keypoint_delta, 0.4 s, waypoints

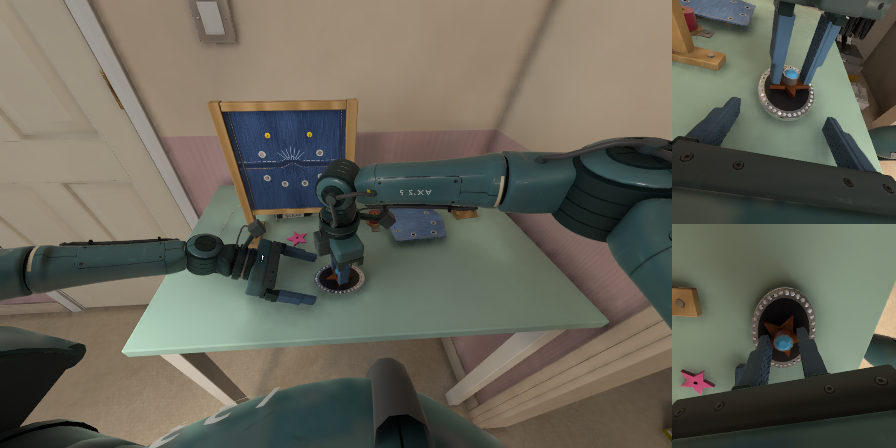R 7 396 302, 1 100 0, 35 -1 -94, 31. L -55 414 300, 91 40 5, 5 0 -100, 98. Base. Camera 433, 0 66 75, 100 0 0

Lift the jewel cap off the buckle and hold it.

R500499499542500498457502505 L500500499501501502498501502
